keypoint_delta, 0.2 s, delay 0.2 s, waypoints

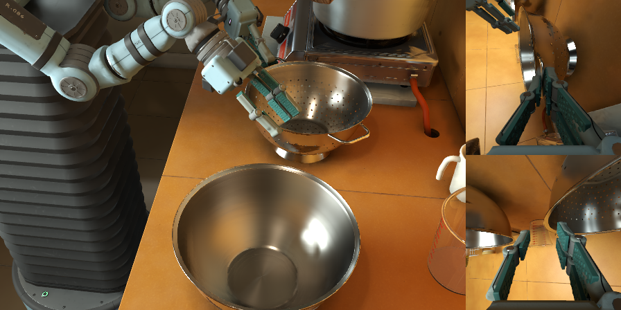R 78 489 624, 69 60 -41, 56 -8 82, 40. L 69 516 862, 45 33 -83, -16 95 28, 5. Camera 638, 0 68 74, 100 0 0

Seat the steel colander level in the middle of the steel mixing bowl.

R469484415540489534507498550 L501500500499496498498505500
